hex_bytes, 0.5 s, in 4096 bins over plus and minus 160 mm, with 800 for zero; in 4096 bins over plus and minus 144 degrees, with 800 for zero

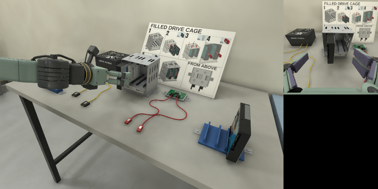R -94 248 559, 47 34 82, 87 0 -49, 120. Base. Camera 368, 2 51 86, 100 -4 0

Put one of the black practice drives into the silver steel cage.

8057FC873800800800582800800800
